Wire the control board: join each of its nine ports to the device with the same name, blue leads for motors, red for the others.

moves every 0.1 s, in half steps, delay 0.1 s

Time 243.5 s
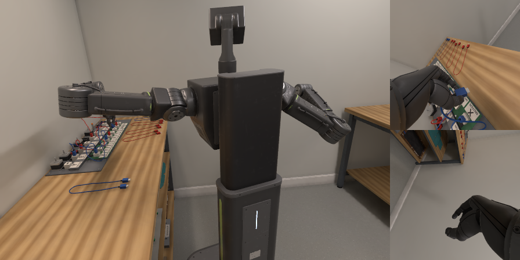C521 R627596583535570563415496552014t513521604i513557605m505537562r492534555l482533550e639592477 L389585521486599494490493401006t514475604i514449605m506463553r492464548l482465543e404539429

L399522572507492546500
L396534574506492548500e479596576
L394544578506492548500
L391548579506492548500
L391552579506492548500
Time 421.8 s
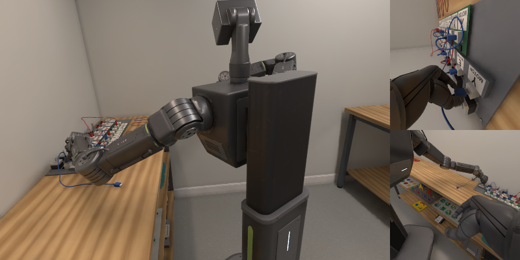C521 R519581511514588455405500470017t512519605i513560605m505536563r492533556l482532550e607529536 L343615494423564500502502400007t513475604i513448606m506463556r492465550l482466545e418583410

L500502502500476500500t501494499i501507498
L499502504500470500500t501493498i501508497m500500499r500499499l500500499
L502502502500484500500t501491497i501508497m500500498
L502502498500500500500t502490497i501509497r500499498
L501500496500508502500t503489497i502510497m500499498l500499499
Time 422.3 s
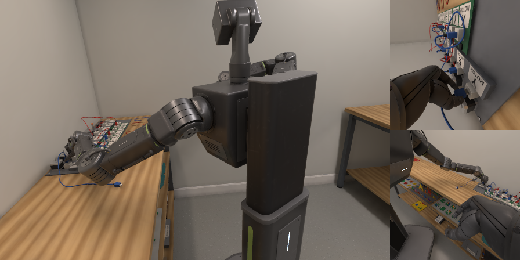C521 R519581511514588455405500470017t512519605i513560605m505536563r492533556l482532550e607529536 L343616494424565492512502401006t512475604i513449605m506463555r492465549l482466544e419585413

L501500496r499499498l500499499
Ll500499499
Lm500500499
hold
hold
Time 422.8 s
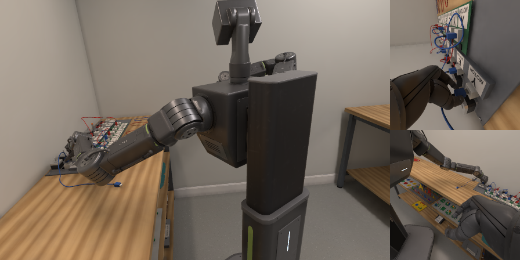C521 R519581511514588455405500470017t512519605i513560605m505536563r492533556l482532550e607529536 L343616494423564495508502400007t513475604i514449605m506462553r491464547l482465543e419585412

L502502498504500501500t503482494i503518493m500500501r500501500
L502502498506500501500t504471487i505528485
L501504496506498501500t505468484i506532482
L501506496506496499500t505468484i505532481m500500499r500499500
L501506496506494499500t506468484
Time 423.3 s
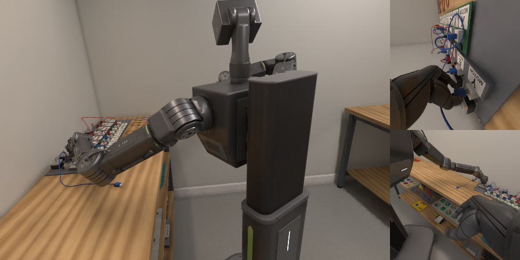C521 R519581511514588455405500470017t512519605i513560605m505536563r492533556l482532550e607529536 L344616494423564496508504400005t512473604i514449605m506462554r491465548l482465543e420586411

L500506498508492499500
L500508498r500500499
L498508498506494501500
L498508498504496501500
hold
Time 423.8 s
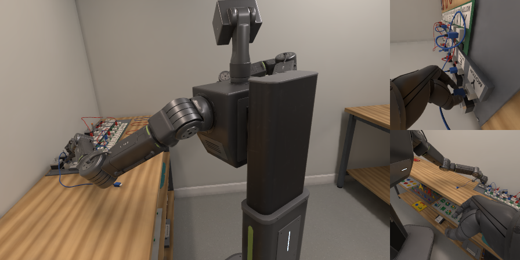C521 R519581511514588455405500470017t512519605i513560605m505536563r492533556l482532550e607529536 L344616494423564496512509401005t511473604i513449605m506462553r491464547l482465543e421588411

hold
hold
L499506496502500498500
L499506496505500497500t509468484i507532482
L497508495
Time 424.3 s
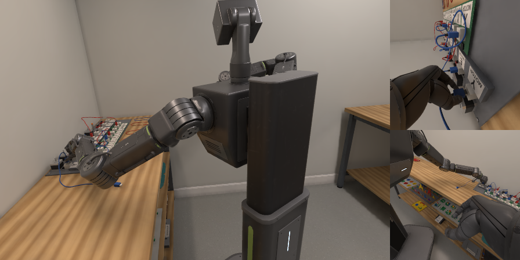C521 R519581511514588455405500470017t512519605i513560605m505536563r492533556l482532550e606529536 L344616494423563496513510401005t511473604i513449605m506462553r491464547l482465543e421588411

L497510495505500497500
L498512498504498499500
L498514498
L498516498502496498500
L497516495502496498500
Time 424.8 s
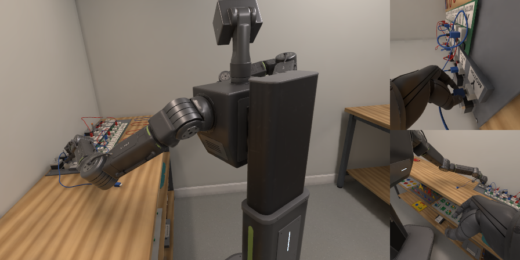C521 R519581510514588455405500470017t512519605i513560605m505536563r492533556l482532550e606529536 L344617494423564498513513402005t511473604i513449605m506462553r491464547l482465543e421589411

L497518495502496498500
L497520495502496498500
L496522497502496498500
hold
Lt507469484i507532481
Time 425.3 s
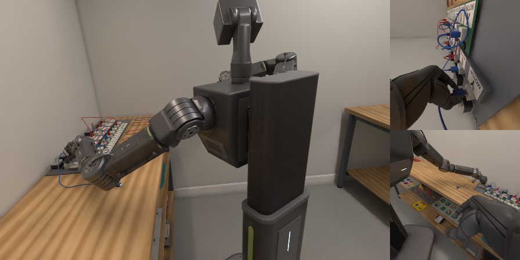C521 R519581511514588455405500470017t512519605i513560605m505536563r492533556l482532550e606529536 L344617494423564498515515402004t510473604i513449605m506462553r491464547l482465543e422590411

hold
L495518495
hold
hold
Lt515472486i507533481
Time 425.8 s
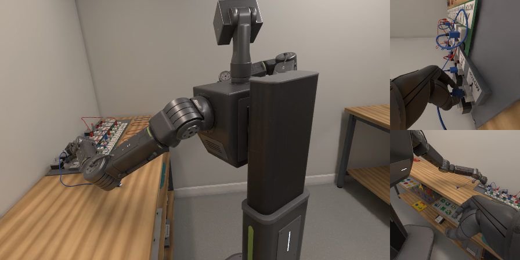C521 R519581511514588455405500470017t512519605i513560605m505536563r492533556l482532550e606529536 L344618494423564498516516403003t506471602i513448605m506462553r491464547l482465543e422590411

Lt518472486
Lt517472486
hold
hold
Lt515471485
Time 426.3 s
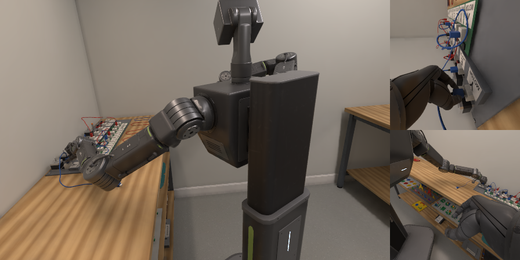C521 R519581511514588455405500470017t512519605i513560605m505536563r492533556l482532550e606529536 L344617494423564498516516403004t510472603i513449605m506462553r491464547l482465543e422590411

hold
hold
hold
L493518495501502494500
L493518495504504490500
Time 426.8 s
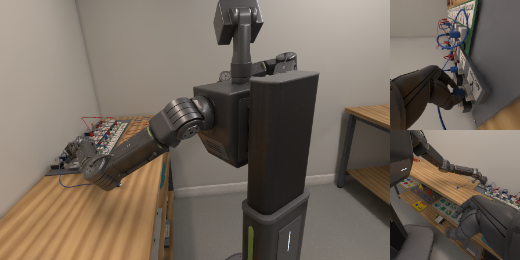C521 R519581511514588455405500470017t512519605i513560605m505536563r492533556l482532550e606529537 L344617494423564498516516403004t511472603i513449605m506462553r491464547l482465543e422590411

L493520495
L493522495501502492500
hold
L494524497
L494524497
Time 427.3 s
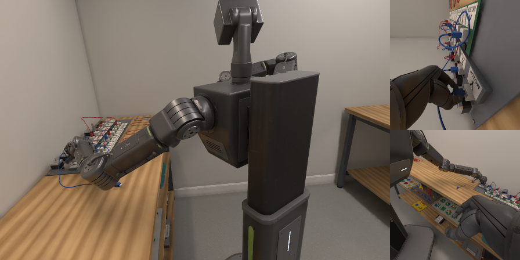C521 R519581510514588455405500470017t512519605i513560605m505536563r492533556l482532550e606529537 L344617494426567501514517402004t511472603i513449605m506462553r491464547l482465543e421588410

hold
hold
L492524497499500494500
L492524497499502492500
hold
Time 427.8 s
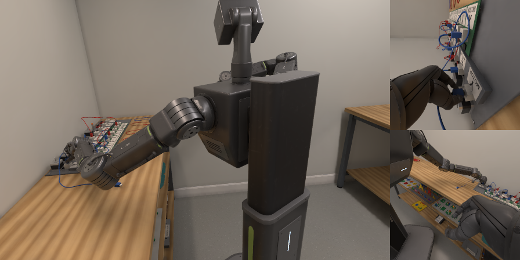C521 R519581510514588455405500470017t512519605i513560605m505536563r492533556l482532550e606529537 L344617494426567501514517402004t511472603i513449605m506462553r491464547l482465543e421588410

L492526497
hold
L494528497
L494528497
hold
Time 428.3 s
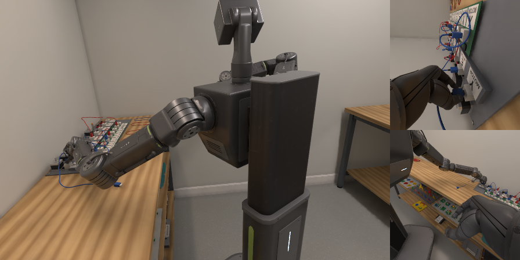C521 R519581510514588455405500470017t512519605i513560605m505536563r492533556l482532550e606529537 L344618494427568502513517402004t512472603i513449605m506462553r491464547l482465543e421587410

hold
L492526497497500493500t506480493i505524489m499501509r500502508l501502507
Lt503477492i504523490m499501507r500502507l501502505
L492526497497502493500t506464480i508535478m500500503r500501503l500501502
Lt509460476i509539473m500500497r500500498l500500498
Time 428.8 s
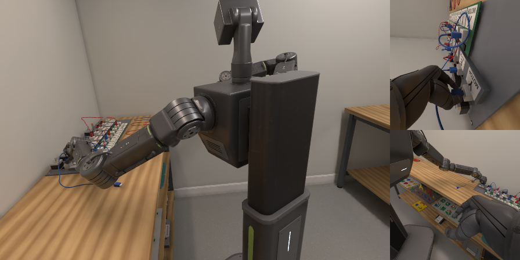C521 R519581510514588455405500470017t512519605i513560605m505536563r492533556l482532550e606529537 L344618494428569502513517402004t509472603i513448605m505464559r492466553l482467548e420587410

Li509540472
L495520495498500498500m500500497r500500498l501499498
Lt512464478r500500498l501499498
L494522497t512465479m500500498r500500498
hold
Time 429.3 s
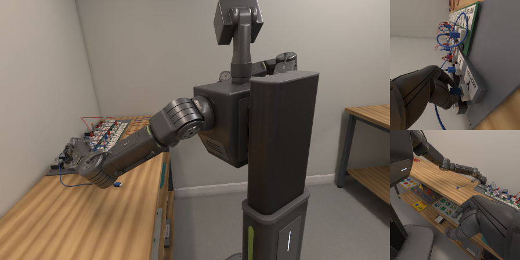C521 R519581510514588455405500470017t512519605i513560605m505536563r492533556l482532550e606529536 L344619493429570502513516402001t505468602i513445605m505463554r492466549l482466544e420587410

Lt513465478m500499498r500499498l500500499
hold
hold
Lt517466479i509543473l500499499
Lt519467479
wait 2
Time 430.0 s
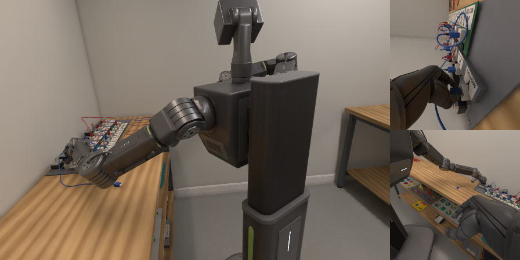C521 R519581510514588455405500470017t512519605i513560605m505536563r492533556l482532550e606529537 L343619493429570502513516402002t508468602i513445605m505462553r492465547l482465543e420587410

Lt516466478
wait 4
L496516501
L495514503
L495510503
L497506504
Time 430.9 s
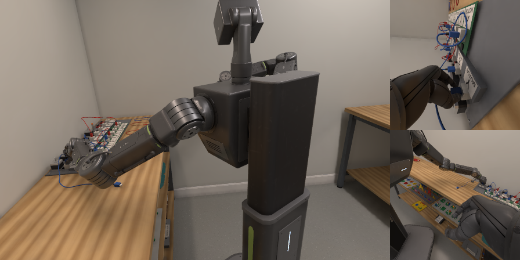C521 R519581510514588455405500470017t512519605i513560605m505536563r492533556l482532550e606529537 L343619493429570502513516402002t511469603i513445605m505462553r492465547l482465543e420587410

L497504504
L497500504
L499498504
L499496504
L500496502
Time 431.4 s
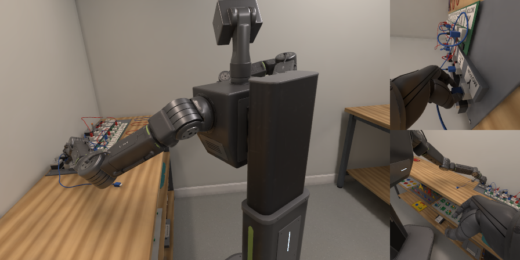C521 R519581510514588455405500470017t512519605i513560605m505536563r492533556l482532550e606529536 L343619493429571502513515402003t513469603i514446605m505462553r492465547l482465543e420586410

hold
hold
hold
R527506521496512501500 Lt506480491i503524490
R552514543494524501500 Lt499500500i500501500
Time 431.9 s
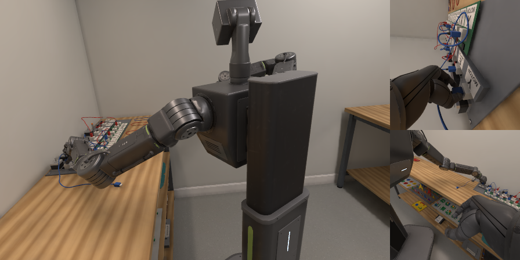C521 R519581510514588455405500470017t512519605i513560605m505536563r492533556l482532550e606529536 L343619493430571502513515402003t514470603i514446605m505462553r492465547l482465543e420586410

R578522566489538502500e597550451 L502496502t501500500i500498500
R593526576488544502500 L504492501t502500499i501497500
R598528581486546502500 L518480499t502500499i501497500
R602530584486548502500 L535464498t501500499i500497500
R603532586486548502500 L553452497t500507500i499495500m500501503r500501503l500501503
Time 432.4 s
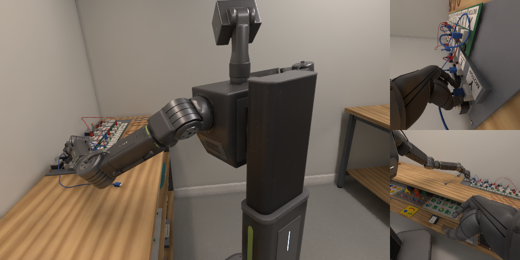C521 R533585524500584446400497496017t512519605i513560605m505536563r492533556l482532550e624539527 L344617493430571502513515402009t513474603i514443606m505462553r492465547l482465543e420586409

R605532586486548502500 L566448493i499498500m500500505
R604530584486548502500 L581446489t499506501i499499500m500500505l500502505e500490451
R604530584486550502500e540570432 L594446483m500500505r500500505
R604530584486550500500 L603446481m500501504l500500502
R604530584488548500500 L609446480m500501503l501500501
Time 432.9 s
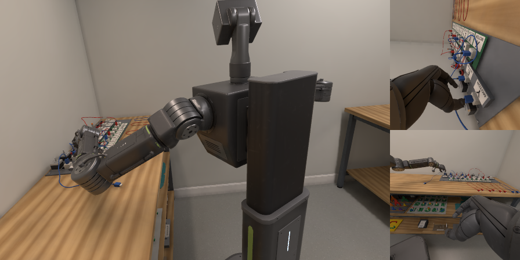C521 R552591541478578441405496530017t512519605i513560605m505536563r492533556l482532550e638558512 L359607492429571502513515402017t513481604i513440605m505463560r492466553l482467548e420585401

R598528579488546500500 L605450481m500500502r500500502l501500501
R591528574488544500500 L594454481
R577522562490538500500 L578462483l500500501
R563518549492530501500e504508488 L561468486l500500501
R539510531 L540480490
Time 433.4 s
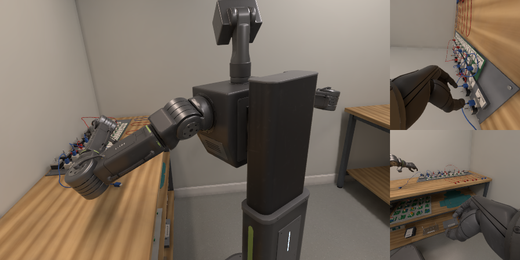C521 R570596556460573444418499557017t512519605i513560605m505536563r492533556l482532550e641566503 L378598489429571502513516402017t513481604i513440605m505463562r492466555l482467549e420583392

R522506516498510500500
R507500505
hold
hold
hold
hold
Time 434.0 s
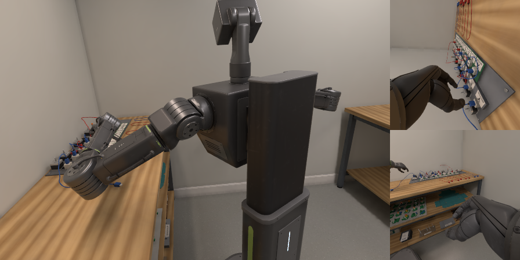C521 R574597559457572445421500562017t512519605i513560605m505536563r492533556l482532550e642566502 L381596488430571502513515402017t513481604i513440605m505463562r492466556l482467550e420582391

hold
L498500498
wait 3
B500500501
B501499508
B503496520
L500500498 B505493536
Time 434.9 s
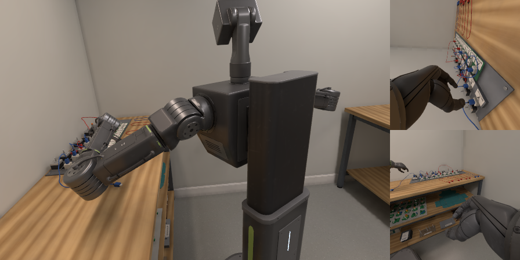C521 R571597560458572444420500560017t512519605i513560605m505536563r492533556l482532550e640566505 L380596484430571500515515402017t513481604i513440605m505463562r492466556l482467550e421582389

B507490550
B509489561
B510487569
B511487575
B511486577
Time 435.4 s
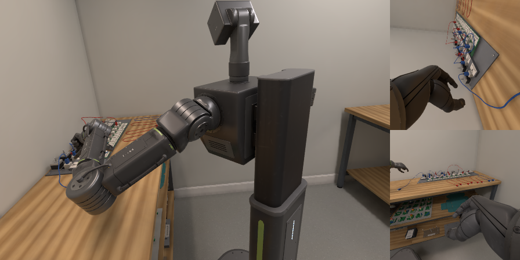C521 R546597570470572437410500544017t512519605i513560605m505536563r492533556l482532550e627566526 L373596459431571487534515407017t513481604i513440605m505463562r492466556l482467550e430582375

B511486576
B510487571
B509489563
B507491552
R501498496 B505493538
